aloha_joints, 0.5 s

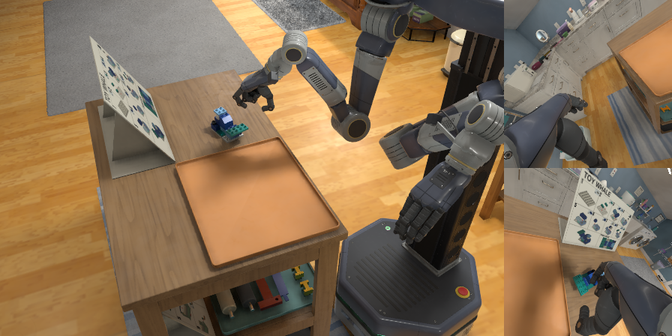R joints -8 25 25 121 -31 -107 14, 416 -353 143, 0 0 -100, 62 -79 0, 28, tips 16 17 106, 16 77 108, 6 43 74, -10 40 66, -22 39 60. L joints -44 49 65 135 -31 -116 -51, 382 238 180, 0 0 -100, -100 0 0, 96, tips 15 12 123, 21 -106 124, 4 -106 125, -13 -107 122, -28 -104 102. Torso joints 539. Camera 1009 638 920, -38 -65 -65, -84 53 -5
[-0.766, 0.862, 1.143, 2.361, -0.541, -2.018, -0.891, 1.00, 0.015, 0.012, 0.123, 0.021, -0.106, 0.124, 0.004, -0.106, 0.125, -0.013, -0.107, 0.122, -0.028, -0.104, 0.102, -0.140, 0.440, 0.445, 2.112, -0.547, -1.870, 0.250, 0.29, 0.016, 0.017, 0.106, 0.016, 0.077, 0.108, 0.006, 0.043, 0.074, -0.010, 0.040, 0.066, -0.022, 0.039, 0.060, 0.539]

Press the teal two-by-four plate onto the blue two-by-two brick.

done
